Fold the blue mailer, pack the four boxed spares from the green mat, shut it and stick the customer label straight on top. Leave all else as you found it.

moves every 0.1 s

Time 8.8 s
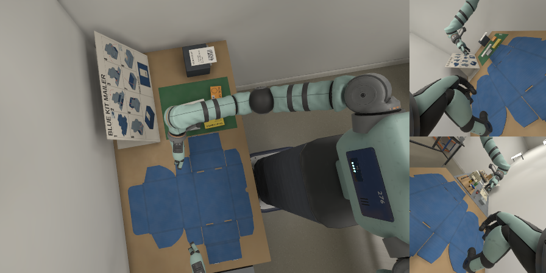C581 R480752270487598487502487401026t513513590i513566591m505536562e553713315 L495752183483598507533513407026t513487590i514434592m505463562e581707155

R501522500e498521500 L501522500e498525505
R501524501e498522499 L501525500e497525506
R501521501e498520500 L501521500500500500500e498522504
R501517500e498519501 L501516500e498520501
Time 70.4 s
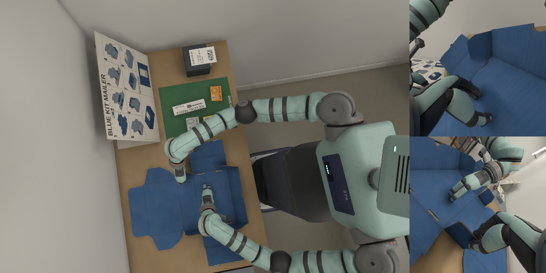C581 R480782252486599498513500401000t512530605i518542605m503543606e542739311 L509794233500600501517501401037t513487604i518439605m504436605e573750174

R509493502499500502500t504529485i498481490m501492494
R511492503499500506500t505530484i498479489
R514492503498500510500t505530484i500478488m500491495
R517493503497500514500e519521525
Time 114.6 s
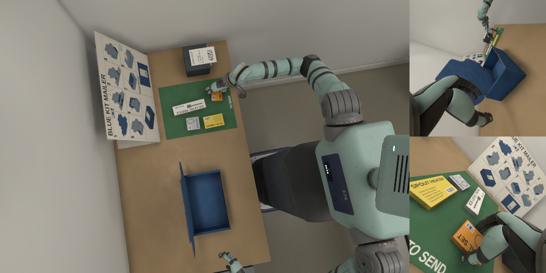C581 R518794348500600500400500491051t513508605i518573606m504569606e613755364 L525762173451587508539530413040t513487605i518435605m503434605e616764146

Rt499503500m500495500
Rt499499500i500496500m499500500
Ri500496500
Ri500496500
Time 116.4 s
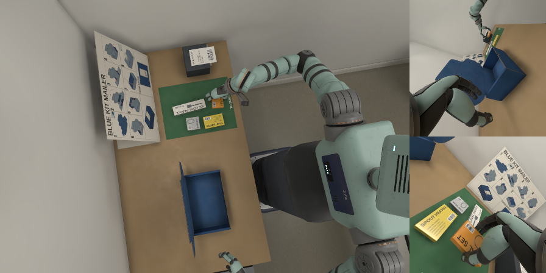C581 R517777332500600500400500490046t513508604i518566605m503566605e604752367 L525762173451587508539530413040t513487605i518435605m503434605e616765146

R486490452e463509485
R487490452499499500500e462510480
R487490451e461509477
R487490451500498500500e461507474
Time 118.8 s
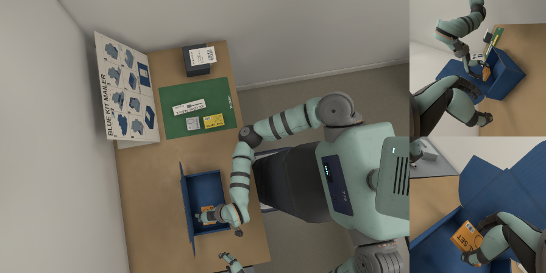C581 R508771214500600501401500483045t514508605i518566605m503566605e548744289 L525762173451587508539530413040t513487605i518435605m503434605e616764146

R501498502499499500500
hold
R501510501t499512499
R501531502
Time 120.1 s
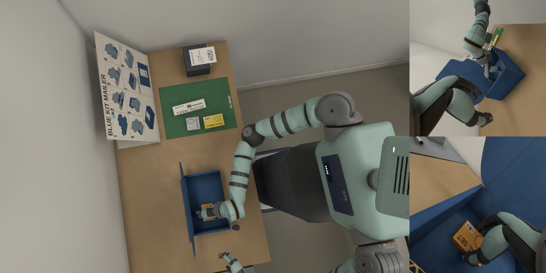C581 R508794214500600500402500482045t513508604i518566605m503566605e552750291 L525762173451587508539530413040t513487605i518435605m503434605e616764146

hold
R501499502
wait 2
Rt500509499i499494499m500496499
Rt500503500i500498500m500499500
Rt500499500i500501500m500501500
Rt500499500i500502500m500502500
Rt500499500i500502500m500502500
Rt500498500i500502500m500502500
Rt500495500i500507500m500507500
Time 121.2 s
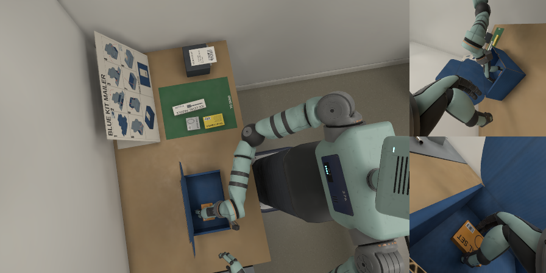C581 R508794215500600500402500482050t513506604i518569605m503569605e552750292 L525762173451587508539530413040t513487605i518435605m503434605e616764146

Rt500490500i500512500m500512500
Rt500486499i500515500m500516500
R501498502i500512500m500513500
Rt500495499
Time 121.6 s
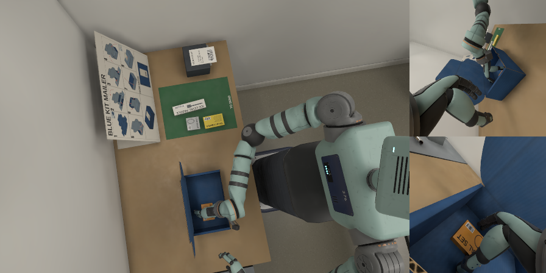C581 R508794215500600500402500482081t513491604i518587605m503586606e552750292 L525762173451587508539530413040t513487605i518435605m503434605e616764146

Rt500499500
R500495501
R501477501
R502458502500501499500
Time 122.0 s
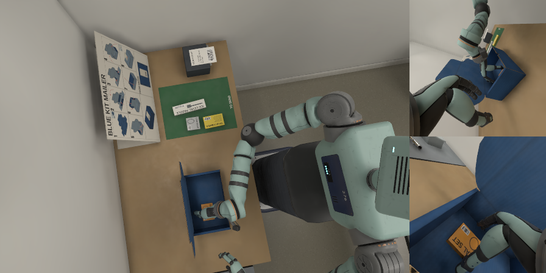C581 R508788215500600500402500482081t513491604i518585606m503588606e551750292 L525762173451587508539530413040t513487605i518435605m503434605e616764146

R503452507500504499500
R504456513500507500500e494494501
R503466523500511501500e492492509
R501477533500516500500e495497514
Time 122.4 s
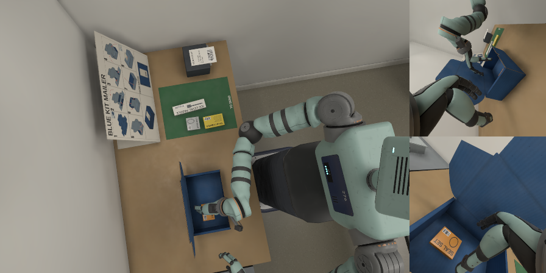C581 R509771222500600499400500496081t513491604i518585606m503588606e549747294 L525762173451587508539530413040t513487605i518435605m503434605e616765146

R499487539501518500500
R497495542501518500500
R495498544500518500500
R494499545501519500500
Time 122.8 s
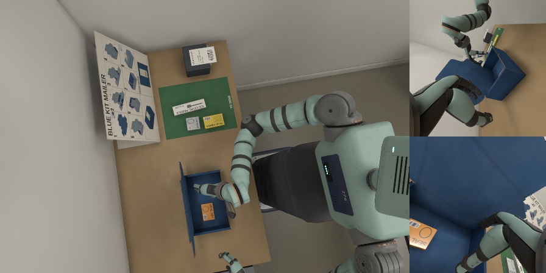C581 R507769241500600499403500523081t513491604i518585606m503588606e551752301 L525762173451587508539530413040t513487605i518435605m503434605e616765146

R494500544501519500500
R495500544501518500500
R495499544501518500500
R494498544501518500500e524520490
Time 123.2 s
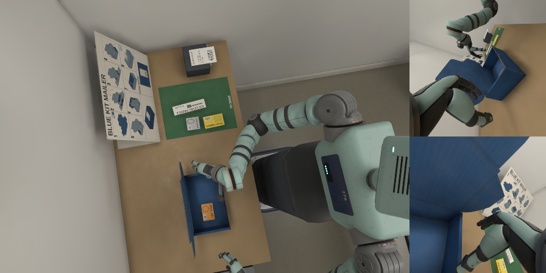C581 R504768260500600499412500548081t513491604i518585606m503588606e559760303 L525762173451587508539530413040t513487605i518435605m503434605e616765146

R496500544501519500500e526520483
R499502544501519500500e522515485
R504504543501518500500e520513490
R509506542501518500500e519511493
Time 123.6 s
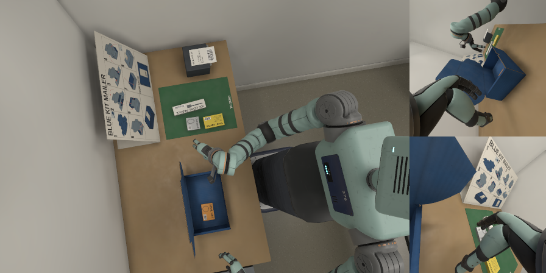C581 R504770278500600499429501570081t513491604i518585606m503588606e569768298 L525762173451587508539530413040t513487605i518435605m503434605e616765146

R512508541501519500500e519511496
R514509541501519500500e517509499
R515509541501518500500e516509500
R515509541501518500500e515507498
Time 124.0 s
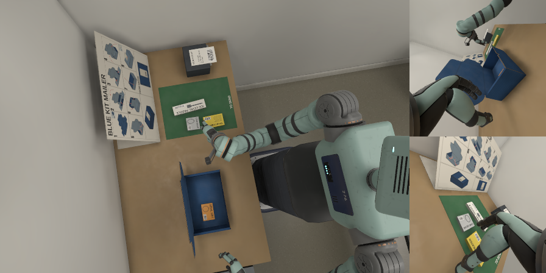C581 R509774296500600499451501587081t513491604i518585606m503588606e577772297 L525762173451587508539530413040t513487605i518435605m503434605e616765146

R515510541501519500500
R514510540501518500500
R513514536501516500500
R511518529500513500500
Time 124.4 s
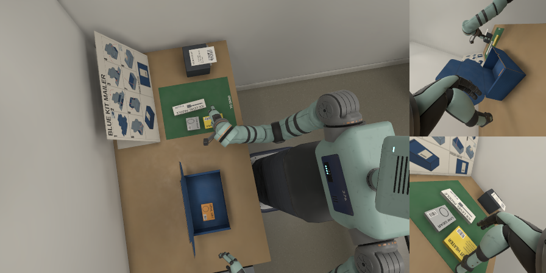C581 R514780313500600500475500597081t513491604i518585606m503588606e583775299 L525762173451587508539530413040t513487605i518435605m503434605e616765146

R507511517500508500500
hold
hold
R500499500
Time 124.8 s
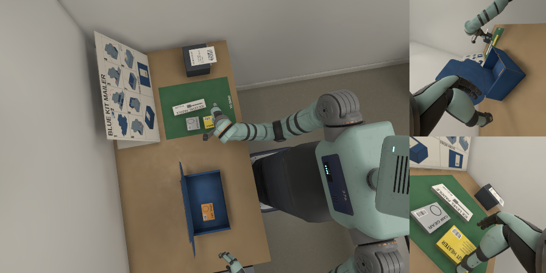C581 R515782315500600500479500598081t513491604i518585606m503588606e584775300 L525762173451587508539530413040t513487605i518435605m503434605e616765146

R500502500t500503501i500499500m501498500
R501514499t500505501i500497500m501496500
R502526499i500498500m500496500
R501527500t500505500i500501499m500496500
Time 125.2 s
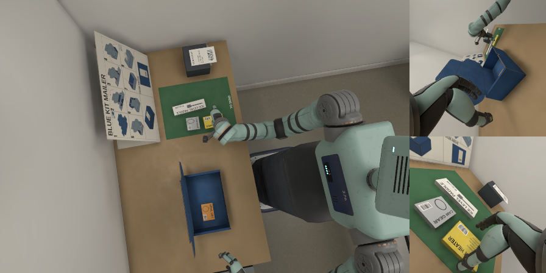C581 R516790315500600500479500598073t513496605i517579607m503584606e587777303 L525762173451587508539530413040t513487605i518435605m503434605e616765146

R501521500m500496500
R501511500t500503500m500496500
Rt500504500i500508498m500496500
Rm500495500
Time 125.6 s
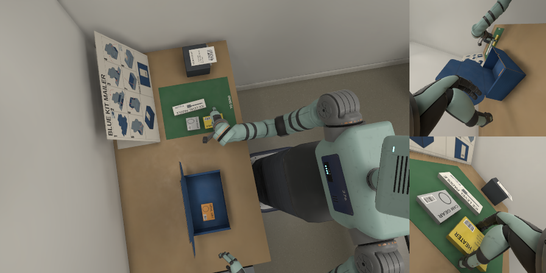C581 R515794315500600500479500598068t513501605i517583606m504579606e589777306 L525762173451587508539530413040t513487605i518435605m503434605e616765146

Rt500504500m500495500
Rt500503500m500495500
Rt500503500m500495500
Rt500503500m500495500
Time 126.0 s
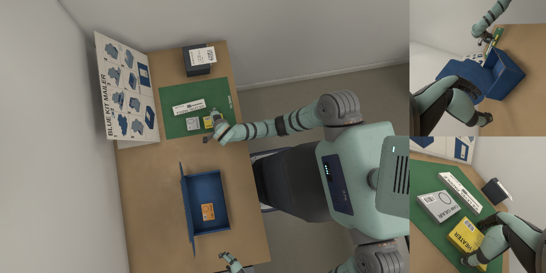C581 R515794315500600500479500598063t513504605i518587605m504572606e589777306 L525762173451587508539530413040t513487605i518435605m503434605e616765146

Rt500503500m500495500
Rt500503500m500495500
Rt500501500i500499501m500499500
Rt500506500i500496501m500499499
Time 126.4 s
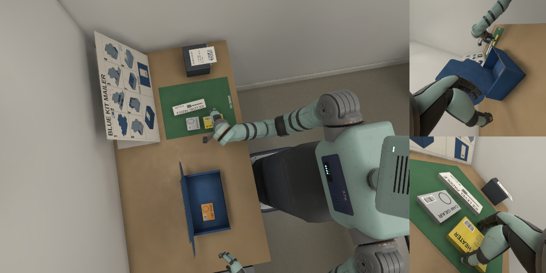C581 R515794315500600500479500598060t513505605i518586605m504570606e589777306 L525762173451587508539530413040t513487605i518435605m503434605e616765146

Rt500510500i500494502m500497499
Ri500495501
Rt499509499i500495501m500494499
Rm500493499
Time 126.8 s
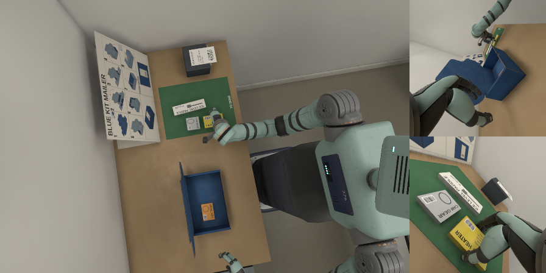C581 R515794315500600500479500598054t514509605i517579607m503572605e589777306 L525762173451587508539530413040t513487605i518435605m503434605e616765146

Ri500498500m500492499
R501496500500499500500t499508499i500498500m500491499
R501481497500497500500
R502466494500494500500
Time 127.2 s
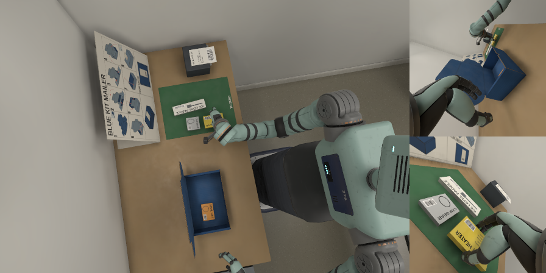C581 R516789314500600500476500597053t513509604i517577607m503571605e588777304 L525762173451587508539530413040t513487605i518435605m503434605e616765146

R502465488500489500500
R500470482500484500500
R495478478500483500500
R491484474500483500500
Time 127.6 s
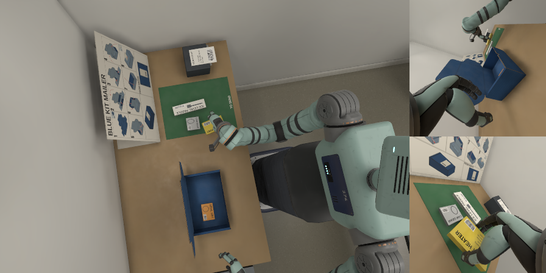C581 R514777305500600500454500589053t513509604i517577607m503571605e585776300 L525762173451587508539530413040t513487605i518435605m503434605e616765146

R488487472500483500500e488496502
R487489471500483500500
R487490471500482500500t499509500i500499500m501491499
R487489470499482500500
